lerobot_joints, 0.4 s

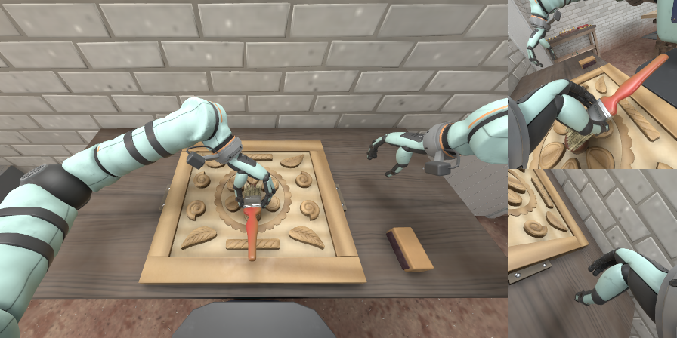R joints 46 101 -32 127 96 -59 49, 467 -309 109, 0 0 -100, 95 32 0, 44, tips 13 11 105, 17 67 106, 3 67 106. L joints 73 41 -51 105 135 -89 18, 376 -1 85, -48 0 -88, 0 100 0, 35, tips 12 -13 105, 17 -60 105, 3 -60 106. Torso joints 183. Base. Head 0 40. Camera 183 -2 453, 62 0 -79, 0 -100 0
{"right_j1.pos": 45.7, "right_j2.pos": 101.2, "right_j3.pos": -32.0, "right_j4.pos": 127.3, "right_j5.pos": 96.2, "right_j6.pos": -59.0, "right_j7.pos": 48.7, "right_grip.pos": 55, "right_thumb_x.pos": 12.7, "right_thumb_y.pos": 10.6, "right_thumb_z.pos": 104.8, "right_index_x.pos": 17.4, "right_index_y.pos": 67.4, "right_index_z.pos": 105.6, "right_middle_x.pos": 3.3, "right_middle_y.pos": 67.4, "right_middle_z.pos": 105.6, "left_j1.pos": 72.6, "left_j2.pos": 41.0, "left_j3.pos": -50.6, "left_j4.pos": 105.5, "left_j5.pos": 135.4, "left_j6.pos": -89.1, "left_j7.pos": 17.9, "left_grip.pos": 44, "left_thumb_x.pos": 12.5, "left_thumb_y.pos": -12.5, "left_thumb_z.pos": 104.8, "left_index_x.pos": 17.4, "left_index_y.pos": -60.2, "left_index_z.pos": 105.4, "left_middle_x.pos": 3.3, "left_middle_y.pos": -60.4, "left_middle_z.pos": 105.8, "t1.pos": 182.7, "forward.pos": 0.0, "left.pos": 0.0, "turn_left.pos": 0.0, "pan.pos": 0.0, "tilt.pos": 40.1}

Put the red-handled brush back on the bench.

{"right_j1.pos": 45.7, "right_j2.pos": 101.1, "right_j3.pos": -32.0, "right_j4.pos": 127.2, "right_j5.pos": 96.3, "right_j6.pos": -59.1, "right_j7.pos": 48.7, "right_grip.pos": 55, "right_thumb_x.pos": 12.8, "right_thumb_y.pos": 10.0, "right_thumb_z.pos": 104.8, "right_index_x.pos": 17.3, "right_index_y.pos": 67.0, "right_index_z.pos": 105.5, "right_middle_x.pos": 3.3, "right_middle_y.pos": 67.5, "right_middle_z.pos": 105.5, "left_j1.pos": 72.4, "left_j2.pos": 41.3, "left_j3.pos": -50.6, "left_j4.pos": 106.8, "left_j5.pos": 134.9, "left_j6.pos": -88.5, "left_j7.pos": 18.7, "left_grip.pos": 25, "left_thumb_x.pos": 13.0, "left_thumb_y.pos": -24.5, "left_thumb_z.pos": 103.5, "left_index_x.pos": 17.0, "left_index_y.pos": -52.6, "left_index_z.pos": 103.4, "left_middle_x.pos": 3.6, "left_middle_y.pos": -56.2, "left_middle_z.pos": 104.0, "t1.pos": 182.6, "forward.pos": 0.0, "left.pos": 0.0, "turn_left.pos": 0.0, "pan.pos": 0.0, "tilt.pos": 40.1}
